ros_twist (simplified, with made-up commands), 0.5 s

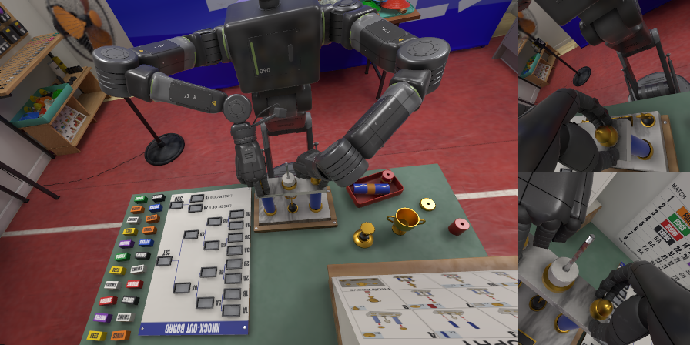R 450 -73 1065, -1 0 -100, 99 12 -1, 30, tips 15 24 124, 24 69 125, 7 69 125, -10 43 56, -22 42 51. L 451 77 1065, 1 1 -100, 89 45 1, 31, tips 15 -23 124, 24 -69 126, 7 -70 126, -10 -43 56, -22 -41 51. Base. Camera 831 22 1641, -59 -15 -80, 0 98 -18

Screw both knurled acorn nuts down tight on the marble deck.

right_twist: {linear: {x: -0.002, y: 0.000, z: 0.000}, angular: {x: 0.01, y: 0.01, z: 1.39}}
right_gripper: {position: 0.031}
right_thumb: {thumb_x: 0.000, thumb_y: 0.000, thumb_z: 0.000}
right_index: {index_x: 0.000, index_y: 0.002, index_z: 0.000}
right_middle: {middle_x: 0.000, middle_y: 0.000, middle_z: 0.000}
right_ring: {ring_x: 0.000, ring_y: -0.002, ring_z: 0.012}
right_little: {little_x: 0.002, little_y: -0.004, little_z: 0.012}
left_twist: {linear: {x: 0.000, y: 0.000, z: 0.001}, angular: {x: -0.01, y: 0.00, z: 1.38}}
left_gripper: {position: 0.032}
left_thumb: {thumb_x: 0.000, thumb_y: 0.000, thumb_z: 0.000}
left_index: {index_x: 0.000, index_y: 0.002, index_z: -0.002}
left_middle: {middle_x: 0.000, middle_y: 0.000, middle_z: 0.000}
left_ring: {ring_x: 0.000, ring_y: 0.003, ring_z: 0.012}
left_little: {little_x: 0.001, little_y: 0.004, little_z: 0.011}
cmd_vel: {linear: {x: 0.000, y: 0.000}, angular: {z: 0.000}}
